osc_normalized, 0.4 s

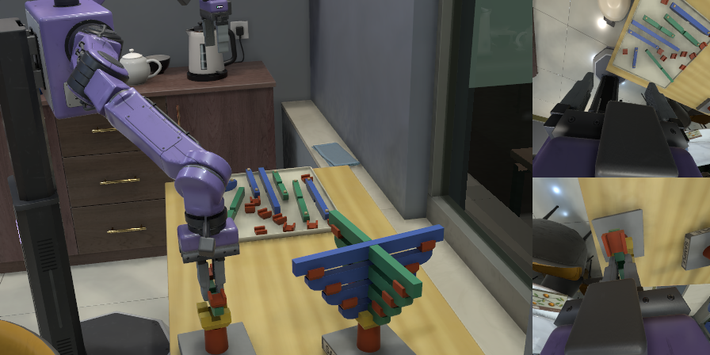R 108 -835 150, 0 0 -100, 99 -15 0, 14. L 421 -54 402, 0 0 -100, 0 -100 0, 94. Base. Camera -190 -1789 772, 36 85 -39, 91 -41 -4

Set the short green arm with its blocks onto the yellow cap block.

[-0.002, -0.001, -0.092, 0.000, 0.000, 0.000, 1.00, 0.000, 0.000, 0.000, 0.000, 0.000, 0.000, -1.00, 0.000, 0.000, 0.000]
